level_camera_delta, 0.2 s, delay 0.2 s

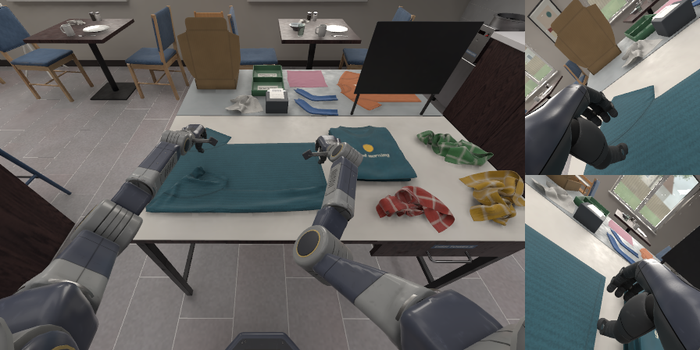R 223 584 633, 0 94 35, 0 -35 94, 41, tips 14 19 125, 21 75 126, 4 75 126, -13 76 122, -28 78 109. L -242 574 686, 1 94 35, -1 35 -94, 41, tips 15 -19 124, 21 -75 125, 4 -75 125, -12 -76 122, -27 -77 109. Base. Head 0 48. Camera 1469, 0 74 67, 100 0 0

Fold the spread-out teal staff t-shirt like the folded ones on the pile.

R500501502500500500500t500500500r500499500l500500500 L499502502500500500501t500500500l500500500 B579509498
